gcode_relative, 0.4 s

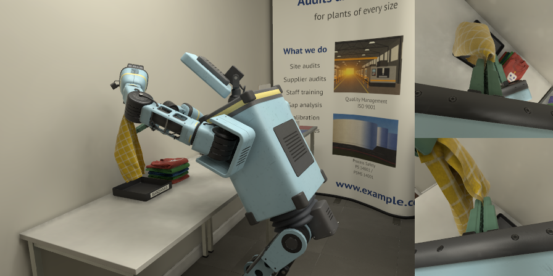R 647 43 323, 56 68 -46, 80 -59 10, 2. L 624 92 413, 35 -10 -93, 41 -88 25, 3. Base. Camera -530 1349 616, 50 -85 -19, -87 -50 -4

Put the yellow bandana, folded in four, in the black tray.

T1 G91 G1 X-8.0 Y-11.1 Z3.2 A-6.1 B-0.5 C2.2 S3.1
T2 G91 G1 X-3.3 Y-1.0 Z-3.7 A4.7 B-1.3 C-12.7 S3.9
